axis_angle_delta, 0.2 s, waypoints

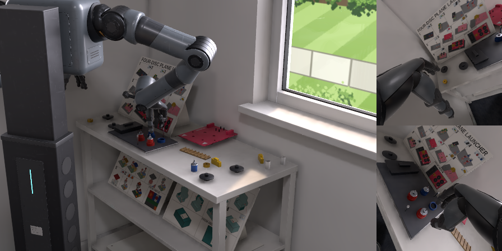R 349 -230 95, -1 0 -100, 100 -6 -1, 39, tips 17 19 124, 26 75 125, 6 74 125, -13 41 66. L 419 180 194, 0 0 -100, -94 34 0, 96, tips 17 13 122, 29 -106 123, 6 -107 125, -18 -107 121. Base. Camera -1542 -1036 849, 89 31 -34, 33 -94 0

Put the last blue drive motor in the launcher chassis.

right position: -0.5 -4.1 0.5; rotation: 0.02 -0.01 1.00 30.5; gripper: 4.0; thumb: 0.0 0.0 0.0; index: 0.0 0.1 0.0; middle: 0.0 0.0 0.0; ring: 0.0 0.0 0.0
left position: 0.0 0.0 0.0; thumb: 0.0 0.0 0.0; index: 0.0 0.0 0.0; middle: 0.0 0.0 0.0; ring: 0.0 0.0 0.0
base: 0.0 0.0 0.0
